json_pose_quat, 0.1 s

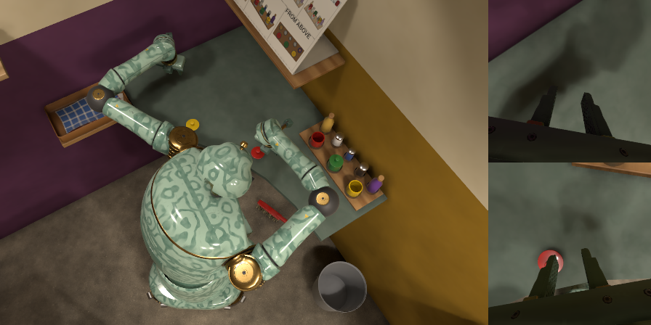R 431 136 80, 20 10 -98, 43 -90 0, 36. L 252 626 82, 16 19 -97, 75 -66 -1, 37. Base. Camera -15 -384 1451, 22 34 -91, 88 -47 3
{"right": {"position": [0.431, 0.136, 0.080], "rotation": [0.024, -0.969, -0.221, -0.109], "gripper": 0.036}, "left": {"position": [0.252, 0.626, 0.082], "rotation": [0.057, -0.905, -0.405, -0.112], "gripper": 0.037}, "base": [0.000, 0.000, 0.000]}

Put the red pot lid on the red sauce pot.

{"right": {"position": [0.408, 0.154, 0.071], "rotation": [0.026, -0.966, -0.234, -0.109]}, "left": {"position": [0.252, 0.625, 0.082]}}
